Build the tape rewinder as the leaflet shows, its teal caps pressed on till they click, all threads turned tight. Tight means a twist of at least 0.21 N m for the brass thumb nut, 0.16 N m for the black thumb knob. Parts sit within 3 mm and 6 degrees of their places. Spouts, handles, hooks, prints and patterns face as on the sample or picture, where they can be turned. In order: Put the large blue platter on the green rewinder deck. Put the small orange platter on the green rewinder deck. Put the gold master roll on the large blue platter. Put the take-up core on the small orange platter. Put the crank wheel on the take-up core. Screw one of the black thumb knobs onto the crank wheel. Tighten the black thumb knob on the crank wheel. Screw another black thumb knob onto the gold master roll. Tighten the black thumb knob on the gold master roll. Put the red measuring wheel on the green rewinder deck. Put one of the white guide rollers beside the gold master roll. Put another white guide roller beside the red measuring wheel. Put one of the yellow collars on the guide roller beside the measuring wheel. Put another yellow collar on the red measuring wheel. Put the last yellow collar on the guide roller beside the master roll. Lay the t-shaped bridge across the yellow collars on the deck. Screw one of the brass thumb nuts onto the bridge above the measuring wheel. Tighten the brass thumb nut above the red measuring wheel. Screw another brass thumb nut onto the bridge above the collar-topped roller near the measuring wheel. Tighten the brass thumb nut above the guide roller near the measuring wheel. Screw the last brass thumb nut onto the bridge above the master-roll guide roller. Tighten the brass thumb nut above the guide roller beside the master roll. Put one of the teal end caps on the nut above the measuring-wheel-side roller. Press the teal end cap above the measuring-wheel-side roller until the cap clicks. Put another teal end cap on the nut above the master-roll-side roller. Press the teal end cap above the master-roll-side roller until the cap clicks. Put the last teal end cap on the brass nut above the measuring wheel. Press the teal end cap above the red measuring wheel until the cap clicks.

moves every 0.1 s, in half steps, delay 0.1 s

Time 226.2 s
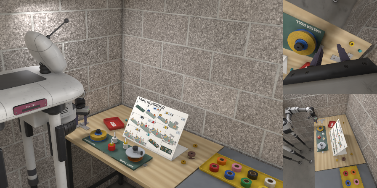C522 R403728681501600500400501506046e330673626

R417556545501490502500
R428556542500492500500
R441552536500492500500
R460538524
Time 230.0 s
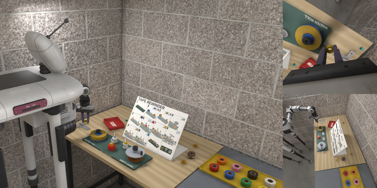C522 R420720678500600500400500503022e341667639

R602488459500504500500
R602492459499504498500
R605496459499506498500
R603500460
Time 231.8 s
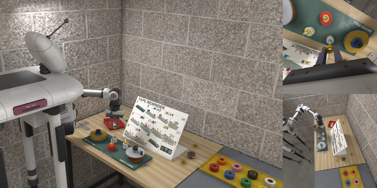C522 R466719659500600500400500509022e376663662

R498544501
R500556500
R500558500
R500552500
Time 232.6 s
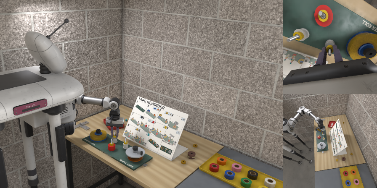C522 R466736659500600499400500509022e376671663

R500510500
hold
hold
R500500500500500500515
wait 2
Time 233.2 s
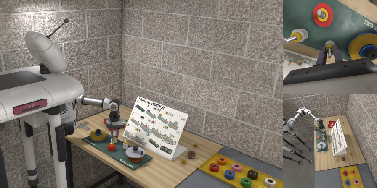C522 R466737660500600500400500509022e376672663

hold
hold
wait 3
R500484500
R500466500500500500495
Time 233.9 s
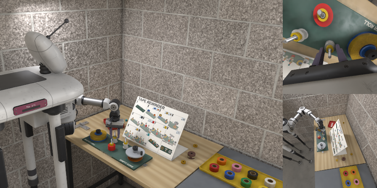C522 R466737659500600500400500509037e376671663

R500444500e499478498
R500434503
R497432521500494500500
R490442543500488500500
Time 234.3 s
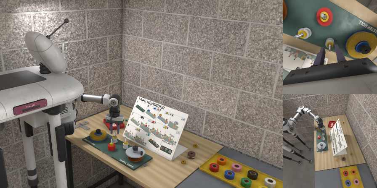C522 R466726660500600500400500509032e375666663

R470452566500480500500
R449462579500474500500
R430474585500470500500
R421486580500470500500
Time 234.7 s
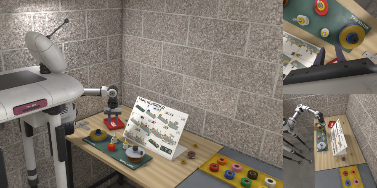C522 R460717671500600500400500497032e371663660

R414498575500468500500
R410506573501466502500
R407514570501466502500
R407520567500466500500
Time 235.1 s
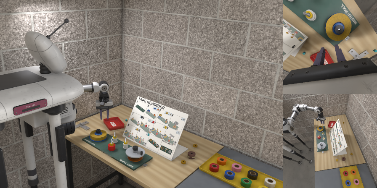C522 R441716688500600500404500472032e357663653

R409526566500466500500
R409532563501464502500
R411538562501466502500
R412544561500468500500
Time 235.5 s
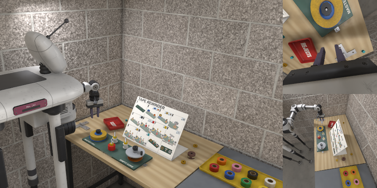C522 R425721700500600500412500452032e351665649

R417550559502470499500e478534484
R418556555501470502500
R431558549501474502500
R443556541501480502500
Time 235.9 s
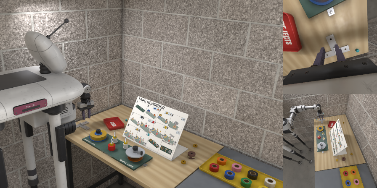C522 R408731711500600500424500434032e347671646

R464544529500486500500
R478528517500492500500
R492512509
R495506504
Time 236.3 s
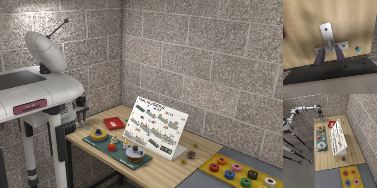C522 R400740718500600500432500426032e347676646

hold
hold
hold
hold
R500498500500498500500
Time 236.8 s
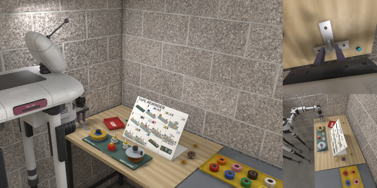C522 R399741718500600500432500426032e347676646

hold
hold
hold
R502514499
R502526496500498500500
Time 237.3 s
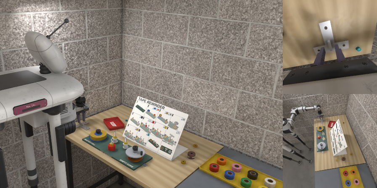C522 R399740718500600500433500426032e347676646

R502532496
R499524498500498500468
R498516501
R500508500
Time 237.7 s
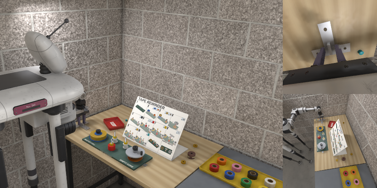C522 R399746718500600500434500425032e347678646

hold
R500500500
hold
hold
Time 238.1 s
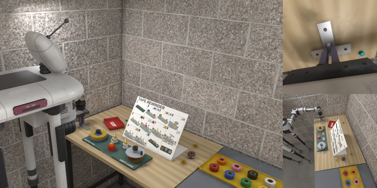C522 R400747718500600500434500425009e347679646

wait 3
R502484499500502500500
R505466496500506500500
R517438486500516500500
R529418472500526500500
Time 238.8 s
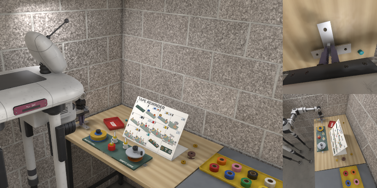C522 R400742717500600500432500427009e346675645

R544412459500536500500
R555420447500542500500
R565432438500544500500
R571442433500546500500
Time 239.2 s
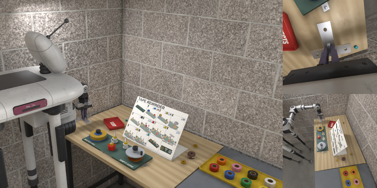C522 R409726709500600500416500447009e346667645

R574452430500548500500e508488506
R577460427499550498500e516488512
R579470426499550498500e519492515
R579474426500550500500
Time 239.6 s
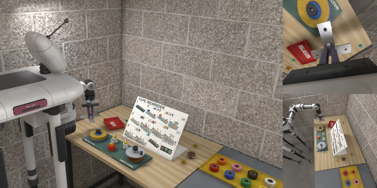C522 R422718696500600501404500473009e347664646

R577478425500550500500
R577482425498550501500
R581486422497550500500
R583490422500550500500
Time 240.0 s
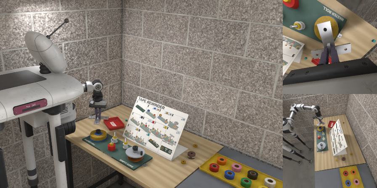C522 R437713681500600500400500508009e353662650

R582494421500550500500
R581496422500548500500
R581498422499544498500
R582500423499542498500
